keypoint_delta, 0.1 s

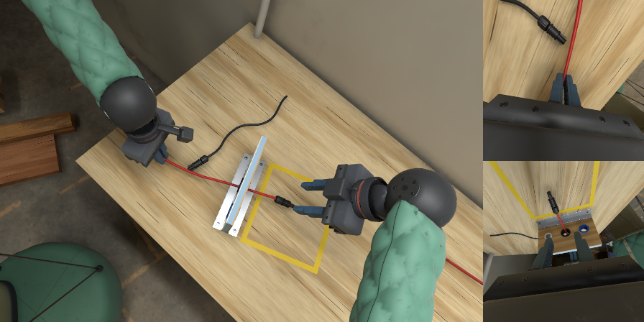R 199 566 137, -49 85 19, -37 0 -93, 40. L -94 678 250, 15 99 -8, -44 -1 -90, 5. Camera 717, 12 93 34, 99 -13 0

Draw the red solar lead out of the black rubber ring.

R500500500 L511493494468503521463503512
